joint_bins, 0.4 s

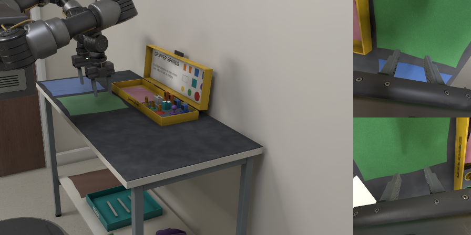R joints 107 -2 -109 107 -69 6 112, 446 -2 877, 9 -1 -100, 99 -7 9, 50. L joints 111 27 -119 123 -64 1 89, 460 192 877, 9 -1 -100, -99 7 -9, 50. Torso joints 662. Base. Camera -215 -1605 1436, 50 78 -36, 85 -53 2

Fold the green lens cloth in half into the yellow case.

114 127 120 123 136 127 124 116 115 124 120 123 135 125 126 116 129 128 128 128
